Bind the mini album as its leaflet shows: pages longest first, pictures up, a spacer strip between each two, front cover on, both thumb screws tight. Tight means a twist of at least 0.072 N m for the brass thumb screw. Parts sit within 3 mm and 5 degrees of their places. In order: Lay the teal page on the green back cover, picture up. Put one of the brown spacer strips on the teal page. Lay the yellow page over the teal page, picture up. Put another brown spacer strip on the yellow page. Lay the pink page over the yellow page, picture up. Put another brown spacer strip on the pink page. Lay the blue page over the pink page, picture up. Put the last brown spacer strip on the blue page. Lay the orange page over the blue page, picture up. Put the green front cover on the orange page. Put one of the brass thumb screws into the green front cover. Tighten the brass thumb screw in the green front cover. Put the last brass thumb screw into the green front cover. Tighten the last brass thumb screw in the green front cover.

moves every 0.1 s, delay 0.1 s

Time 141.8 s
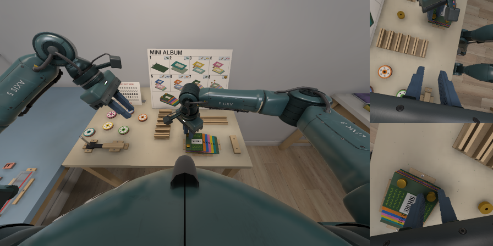C550 R507612328500600500423500564024e578550308 L456572323543590500500500400026e383554276 E500550

R500500500500444500500
R500500500500444500500
R500500500500443500500
R500499500500443500500
R500500499500444500500
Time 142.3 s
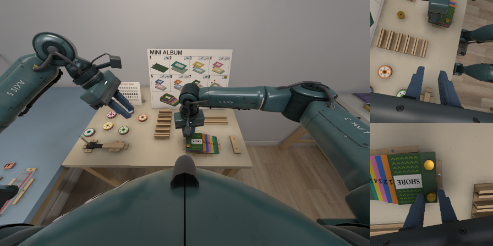C550 R507612328500600500406500467024e578547309 L456572323543590500500500400026e383554276 E500550

R500500500500444500500
R500500500500447500500
R500500500500466500500
R500500500500487500500
hold
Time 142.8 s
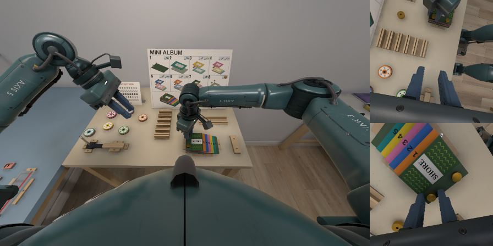C550 R507612328500600500451500413024e578545309 L456572323543590500500500400026e383554276 E500550

hold
R500500500500523500484
R500500500500546500500
R500501500500556500500
R500501500500557500500
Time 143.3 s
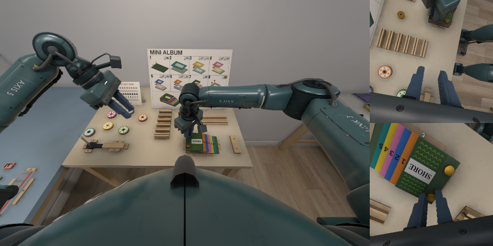C550 R506612328500600500414500450015e578546309 L456572323543590500500500400026e383554276 E500550

R500501500500557500500
R500501500500556500500
R500501500500556500500
R500501500500556500500e502511497
R500501500500557500500
